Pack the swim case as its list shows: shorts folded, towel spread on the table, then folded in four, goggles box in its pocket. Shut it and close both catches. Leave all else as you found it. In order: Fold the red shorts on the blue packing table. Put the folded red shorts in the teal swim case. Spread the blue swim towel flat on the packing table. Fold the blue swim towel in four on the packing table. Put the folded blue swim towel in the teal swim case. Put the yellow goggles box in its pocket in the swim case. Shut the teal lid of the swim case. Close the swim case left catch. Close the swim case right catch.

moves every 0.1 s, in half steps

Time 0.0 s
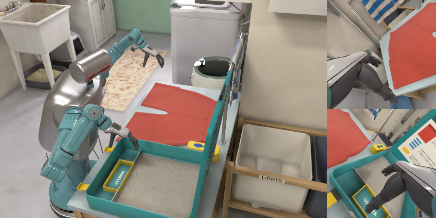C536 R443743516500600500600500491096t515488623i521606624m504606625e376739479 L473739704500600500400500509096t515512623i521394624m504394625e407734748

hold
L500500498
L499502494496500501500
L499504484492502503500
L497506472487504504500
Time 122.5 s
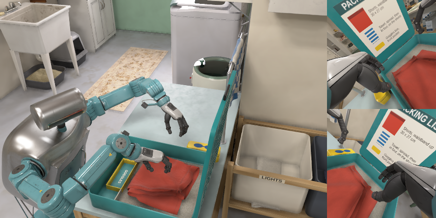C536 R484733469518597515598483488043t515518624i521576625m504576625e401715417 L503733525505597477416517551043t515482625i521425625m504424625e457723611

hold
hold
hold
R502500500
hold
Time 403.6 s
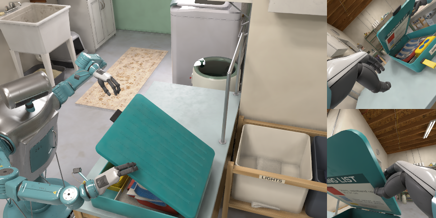C536 R459712451570529565560427467019t515530625i521564626m504564625e345721447 L425717589535592482422540549038t515479624i521428625m504425625e390719675

R489506504498500498500 L496482440492506491500
R489506504498500498500t501502499 L495482436492506491500t500502501e524474463
R489508504498500498500 L495482434492506491500
R487506504497500496500 L494480432490506492500
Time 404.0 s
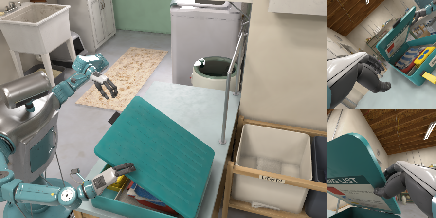C536 R457713452571529564559426468019t515529624i521564626m504564625e341722444 L424713575540588475427547549040t515481625i521426625m504425625e396713666

R487508504 L496482430490508490500
R487508504498498498500 L496484430490508490500
R487508504496498499500t502503500 L496486430490506490500
R487510504496500499500 L496486428490504490500
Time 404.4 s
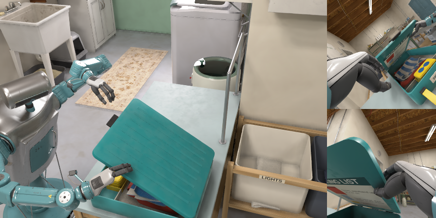C536 R454715452571530564558424471020t515529624i521564626m504564625e338724442 L423710559545583467433556549040t515481625i521426625m504425625e402710655

R489510504498500498500 L496486428492504489500e519480444
R489508506497500496500t502503499 L496488428492502491500e514476441
R487508506 L496488428492502489500
R487508504498500498500t502503499 L496488430492502489500
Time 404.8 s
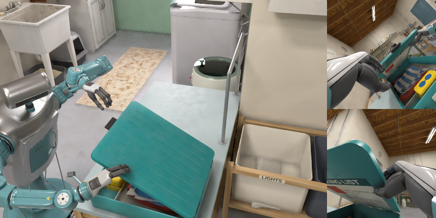C536 R452717453572529563557423472019t515530624i521564626m504564625e335726440 L423707543550578462438563547040t515481625i521426625m504425625e406706642

R489508504498500498500 L496490432492502489500
R490510504498500498500 L497492434492502489500
R490510504498498498500 L495492436492502491500
R489506504 L495492438492502491500e501490447
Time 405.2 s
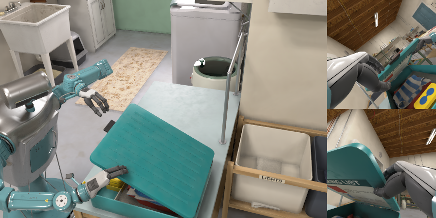C536 R450719454572530563556421474019t515530624i521564626m504564625e333728439 L422705529555572458443569544040t515481625i521426625m504425625e408704629

R489506504498500498500 L496494442492502491500
R490506504 L497494446492500491500
R492506503498500498500 L498496452493500493500
R492506503 L498498456495502495500
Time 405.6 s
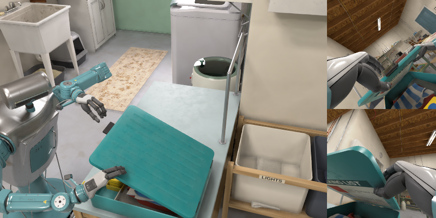C536 R448721455572530562555421475019t515529624i521564626m504564625e331729437 L422704518558567454447574541040t515481625i521426625m504425625e408703619

R494506503500500498500t501504500 L497498462497502494500
R494504503500500498500 L498498468497500494500
L499498480497500496500
hold
